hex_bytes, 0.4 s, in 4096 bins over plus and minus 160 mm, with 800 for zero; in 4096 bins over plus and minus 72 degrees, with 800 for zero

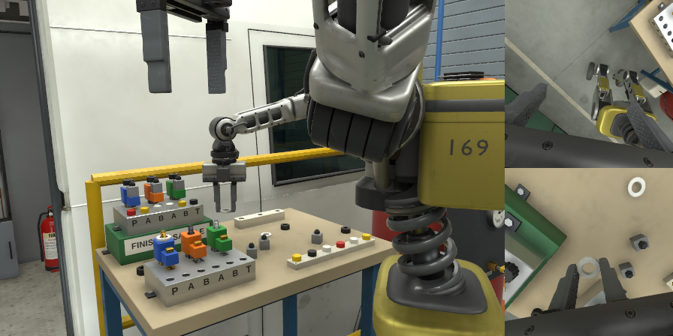R -78 279 1017, 0 100 0, 100 0 -2, 29. L -66 -21 442, 0 100 0, 37 0 93, 110. Base. Camera 391, 0 17 99, 100 2 0

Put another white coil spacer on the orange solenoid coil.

2AA60B69C800800800FFF800800800800800800000800800800
